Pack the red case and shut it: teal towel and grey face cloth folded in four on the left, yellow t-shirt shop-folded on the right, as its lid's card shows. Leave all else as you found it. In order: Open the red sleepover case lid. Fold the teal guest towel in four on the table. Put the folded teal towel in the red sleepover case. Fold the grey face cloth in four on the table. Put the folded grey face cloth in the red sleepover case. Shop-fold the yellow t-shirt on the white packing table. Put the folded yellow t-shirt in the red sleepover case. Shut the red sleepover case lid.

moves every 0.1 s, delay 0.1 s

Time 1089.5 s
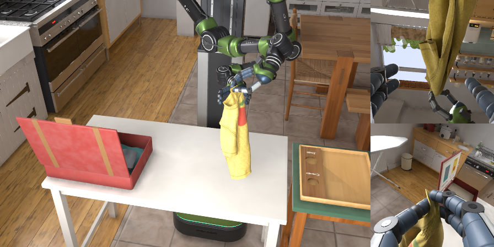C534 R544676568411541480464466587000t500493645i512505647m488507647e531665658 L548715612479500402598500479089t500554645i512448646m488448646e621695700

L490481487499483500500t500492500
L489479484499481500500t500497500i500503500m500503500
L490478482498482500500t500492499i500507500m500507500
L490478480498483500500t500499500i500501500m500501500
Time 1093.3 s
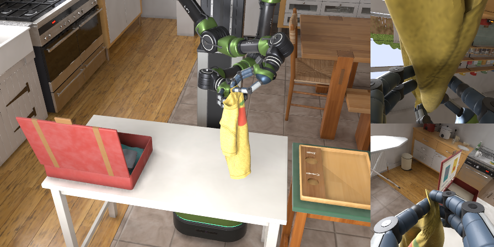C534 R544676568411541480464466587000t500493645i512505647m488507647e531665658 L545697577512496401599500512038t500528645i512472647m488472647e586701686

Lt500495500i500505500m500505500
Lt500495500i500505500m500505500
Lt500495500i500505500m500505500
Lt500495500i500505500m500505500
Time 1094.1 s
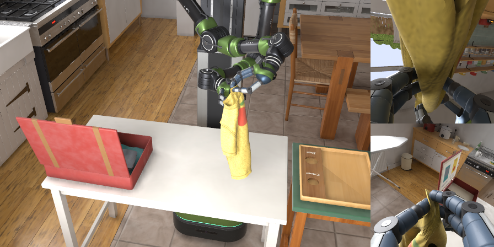C534 R544676568411541480464466587000t500493645i512505647m488507647e531665658 L545697577512496401599500512015t500516645i512484647m488484647e586701686

Lt500495500i500505500m500505500
Lt500495500i500506500m500505500
Lt500495500i500506500m500505500
Lt500495500i500506500m500506500
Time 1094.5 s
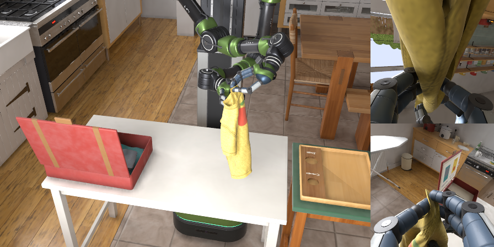C534 R544676568411541480464466587000t500493645i512505647m488507647e531665658 L545697577512496401599500512003t500510646i512490647m488490647e586701686

Lt500494500i500506500m500506500
Lt500495499i500508499m500507499
Lt500498498i500509498m500508498
Lt500489495i500509496m500509496
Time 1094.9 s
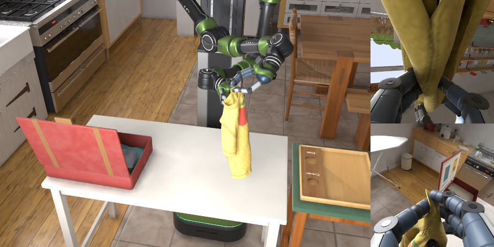C534 R544676568411541480464466587000t500493645i512505647m488507647e531665658 L545697577512496401599500512001t500510647i512492649m488492648e586701686

Lt500477489i500517491m500517492
Lt500467480i500525485m500524486
Lt500465478i500528484m500526485
Lm500526485
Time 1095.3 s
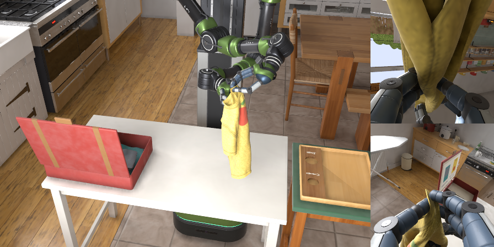C534 R544676568411541480464466587000t500493645i512505647m488507647e531665658 L545697577512496401599500512000t500507646i512494647m488494647e586701686

Lt500468479i500526485
hold
hold
hold
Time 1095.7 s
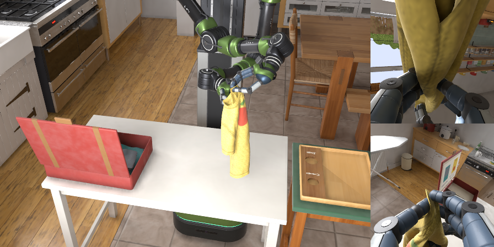C534 R544676568411541480464466587000t500493645i512505647m488507647e531665658 L545697577512496401599500512000t500507646i512494647m488494647e586701686

hold
hold
hold
hold
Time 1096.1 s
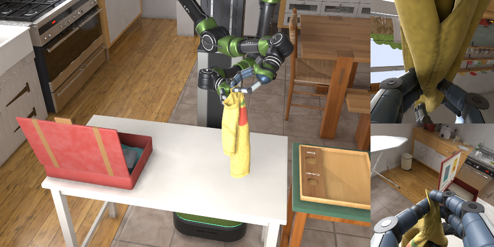C534 R544676568411541480464466587000t500493645i512505647m488507647e531665658 L545697577512496401599500512000t500507646i512494647m488494647e586701686

hold
hold
hold
hold
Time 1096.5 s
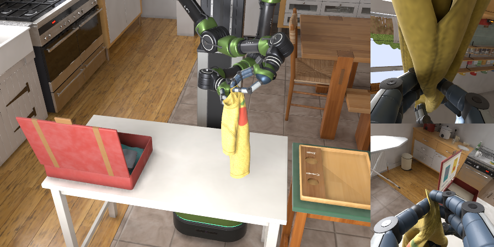C534 R544676568411541480464466587000t500493645i512505647m488507647e531665658 L545697577512496401599500512000t500507646i512494647m488494647e586701686

hold
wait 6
Rt500524485i500481489m500480489
Rt500501496i500503497m500501497
Rt500473501i500524500m500524500
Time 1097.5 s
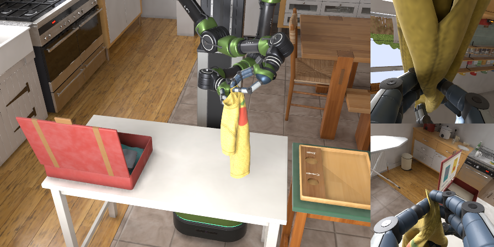C534 R544676568411541480464466587000t500493645i512505647m488507647e531665658 L545697577512496401599500512000t500507646i512494647m488494647e586701686

Rt500465502i500531501m500531500
Rt500465501i500532501m500532500
Rt500482500i500521500
Rt500494499m500509499
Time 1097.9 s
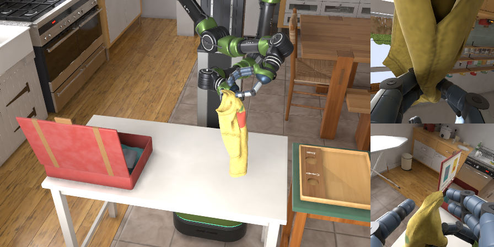C534 R544676568411541480464466587054t500462646i512533647m488534647e531665658 L545697577512496401599500512000t500507646i512494647m488494647e586701686

Rt500499500i500504499m500503500
hold
hold
hold
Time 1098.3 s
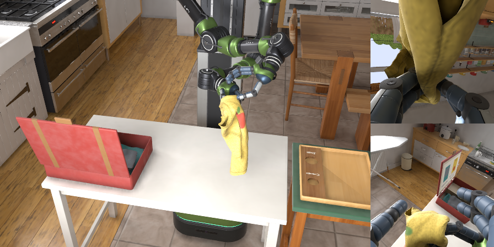C534 R544676568411541480464466587070t500456645i512543646m488543646e531665658 L545697577512496401599500512000t500507646i512494647m488494647e586701686

hold
hold
hold
hold
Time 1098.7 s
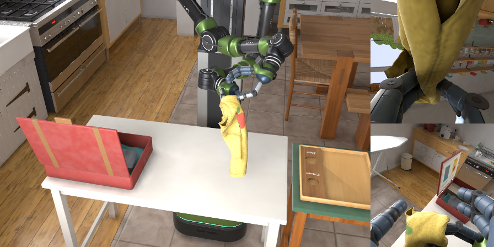C534 R544676568411541480464466587071t500455645i512543646m488543646e531665658 L545697577512496401599500512000t500507646i512494647m488494647e586701686

hold
hold
hold
hold
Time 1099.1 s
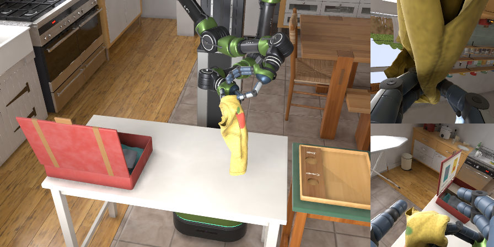C534 R544676568411541480464466587071t500455645i512543646m488543646e531665658 L545697577512496401599500512000t500507646i512494647m488494647e586701686

hold
hold
hold
hold
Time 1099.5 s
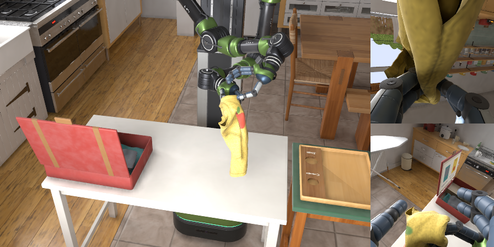C534 R544676568411541480464466587071t500455645i512543646m488543646e531665658 L545697577512496401599500512000t500507646i512494647m488494647e586701686

R500495501
R502490501
R504482500
R505475501500499500500
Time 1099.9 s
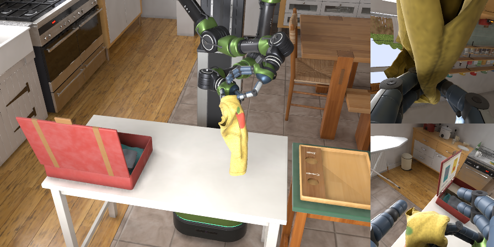C534 R544674568411541480464466587071t500455645i512543646m488543646e531664657 L545697577512496401599500512000t500507646i512494647m488494647e586701686

R499470501499497500500
R490468503498493500500
R476473505497488500500
R465480508496484500500
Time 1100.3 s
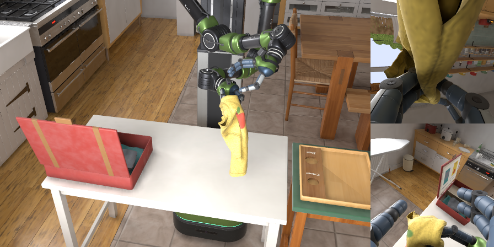C534 R545667568412541477462466586071t500455645i512543646m488543646e532664657 L545697577512496401599500512000t500507646i512494647m488494647e586701686

R457487509495481500500
R454491510494480500500
R453493511494479500500
R454495511494479500500
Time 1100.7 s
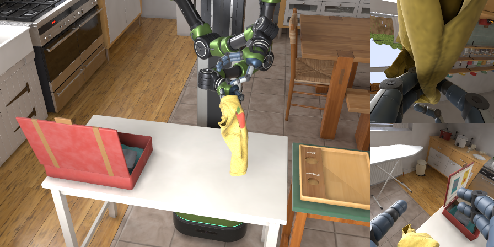C534 R532662569419540457444471578071t500455645i512543646m488543646e519680666 L545697577512496401599500512000t500507646i512494647m488494647e586701686

R454496512494479499500
R454498513494479499500
R454499514495480498500
R454501516495480498500
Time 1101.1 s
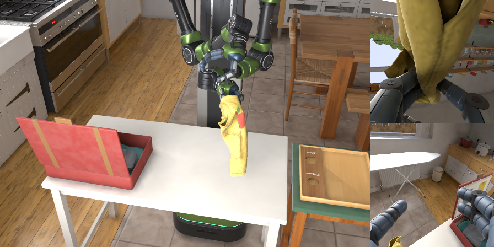C534 R520661571430538440430475567071t500455645i512543646m488543646e509688673 L545697577512496401599500512000t500507646i512494647m488494647e587701686

R455503517495480497500
R456505519495479496500
R458508520495479496500
R459509522496479495500
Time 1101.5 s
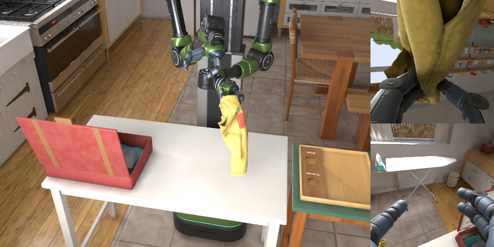C534 R506662576448537423415481549071t500455645i512543646m488543646e492697687 L545697577512496401599500512000t500507646i512494647m488494647e587701686

R460512523496479495500
R461513524496479495500
R463515524496480494500
R464516525497480494500
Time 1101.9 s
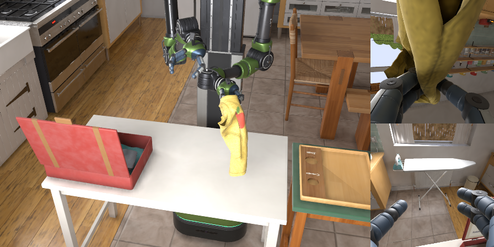C534 R494666582468536412405487529071t500455645i512543646m488543646e482701702 L545697577512496401599500512000t500507646i512494647m488494647e586701686

R468516523497482494500
R473514521498484494500
R480512517498488495500
R485509513499491496500
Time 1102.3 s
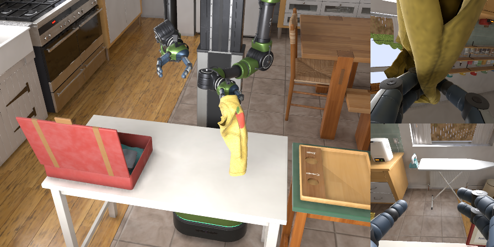C534 R485671588486535407401493513071t500455645i512543646m488543646e481701711 L544697577512496401599500512000t500507646i512494647m488494647e586701686

hold
hold
hold
R500500502
